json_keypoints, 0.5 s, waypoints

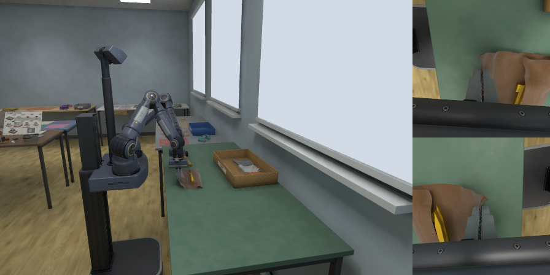R 366 -144 61, 0 0 -100, -100 6 0, 2. L 378 78 61, 0 1 -100, 100 -5 0, 2. Base. Camera 260 -1587 688, 19 95 -25, 98 -19 0
{"right": {"points": [366.4, -144.5, 181.3, 377.3, -144.7, 61.3, 355.1, -143.4, 61.3]}, "left": {"points": [378.5, 77.8, 180.7, 389.1, 77.9, 60.7, 367.1, 79.0, 60.7]}, "base": [0.0, 0.0, 0.000]}

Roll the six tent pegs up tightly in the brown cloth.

{"right": {"points": [380.7, -145.1, 201.2, 390.4, -145.4, 81.2, 370.5, -144.2, 81.2]}, "left": {"points": [393.1, 76.8, 200.2, 402.7, 77.0, 80.2, 382.7, 77.9, 80.3]}}
